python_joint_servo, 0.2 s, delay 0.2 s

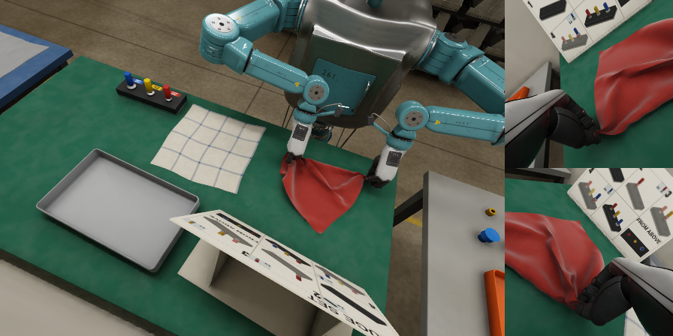R joints 106 25 -104 123 59 -83 103, 438 -53 27, -16 0 -99, 99 -1 -16, 1, tips 15 31 124, 21 45 124, 5 49 124. L joints 106 51 -105 138 56 -86 103, 414 188 26, -16 -3 -99, -96 -21 16, 0, tips 14 -36 126, 20 -50 125, 4 -48 126. Torso joints 232. Base. Camera 952 -60 686, -53 -12 -84, -36 93 9
right.servo_j([1.844, 0.429, -1.807, 2.141, 1.038, -1.454, 1.795])
right.gripper.move(0.001)
right.move_thumb(0.015, 0.031, 0.124)
right.move_index(0.021, 0.045, 0.124)
right.move_middle(0.005, 0.049, 0.124)
left.servo_j([1.842, 0.895, -1.840, 2.411, 0.971, -1.493, 1.797])
left.gripper.move(0.000)
left.move_thumb(0.014, -0.036, 0.126)
left.move_index(0.020, -0.050, 0.125)
left.move_middle(0.004, -0.048, 0.126)
torso.move(0.232)
base.move(0.000, 0.000, 0.000)

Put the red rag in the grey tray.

right.servo_j([1.843, 0.428, -1.806, 2.137, 1.040, -1.452, 1.791])
right.gripper.move(0.000)
right.move_thumb(0.016, 0.041, 0.121)
right.move_index(0.020, 0.040, 0.121)
right.move_middle(0.005, 0.048, 0.123)
left.servo_j([1.846, 0.897, -1.837, 2.411, 0.978, -1.495, 1.793])
left.move_thumb(0.016, -0.048, 0.122)
left.move_index(0.021, -0.047, 0.124)
left.move_middle(0.004, -0.048, 0.124)
